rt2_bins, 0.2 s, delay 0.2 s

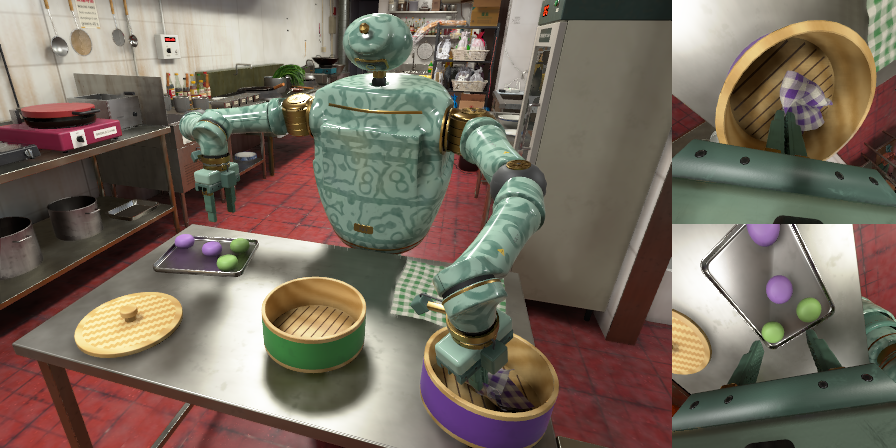R 387 -303 146, -1 0 -100, -100 1 1, 60. L 588 378 70, -29 16 -94, -81 49 33, 3. Base. Camera 1115 379 554, -82 -40 -42, -44 90 1

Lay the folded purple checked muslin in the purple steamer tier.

0 128 128 128 128 128 128 116 133 124 122 128 128 128 245 128 128 128
